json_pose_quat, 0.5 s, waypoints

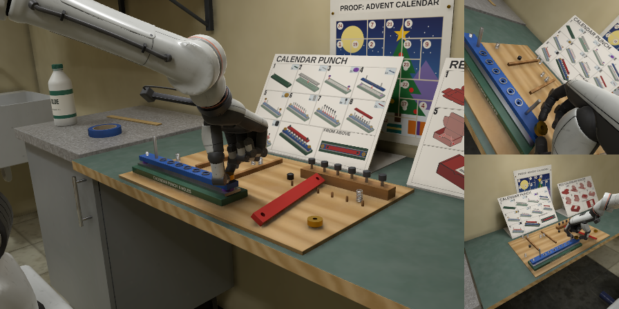R 530 -70 912, 4 1 -100, 92 39 4, 16, tips 19 40 154, 31 90 157, 9 63 98, -14 59 88, -31 58 80. Base. Camera -57 -750 1229, 63 72 -28, 74 -67 -5
{"arm": {"position": [0.530, -0.070, 0.912], "rotation": [0.011, 0.552, 0.834, 0.016], "gripper": 0.016, "thumb": [0.019, 0.040, 0.154], "index": [0.031, 0.090, 0.157], "middle": [0.009, 0.063, 0.098], "ring": [-0.014, 0.059, 0.088], "little": [-0.031, 0.058, 0.080]}, "base": [0.000, 0.000, 0.000]}

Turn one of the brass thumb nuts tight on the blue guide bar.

{"arm": {"gripper": 0.000, "thumb": [0.014, 0.055, 0.152], "index": [0.036, 0.075, 0.154]}}
